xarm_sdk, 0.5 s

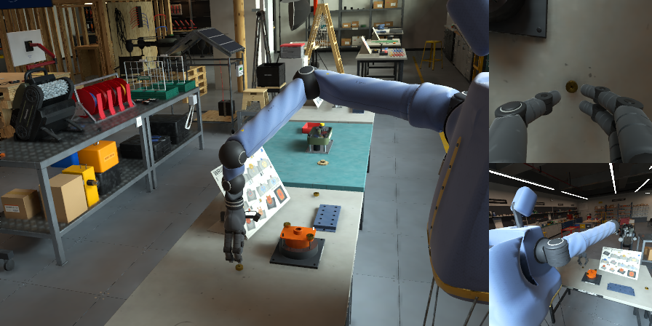R 766 -128 65, 1 0 -100, -7 100 -1, 31, tips 0 -28 177, 15 26 178, -15 26 178. Base. Camera 282 1134 871, 31 -89 -33, -95 -31 -5
arm.set_servo_cartesian([765.9, -127.7, 64.8, -179.7, 0.3, -175.8])
arm.set_gripper_position(176)
arm.move_thumb(0.0, -27.8, 176.6)
arm.move_index(15.2, 26.1, 178.0)
arm.move_middle(-15.2, 26.3, 177.9)
base.move(0.0, 0.0, 0.0)

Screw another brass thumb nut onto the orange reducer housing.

arm.set_servo_cartesian([761.4, -127.8, 48.2, -179.7, 0.4, -175.8])
arm.set_gripper_position(175)
arm.move_thumb(0.0, -27.4, 176.8)
arm.move_index(15.2, 26.4, 178.1)
arm.move_middle(-15.2, 25.6, 177.8)
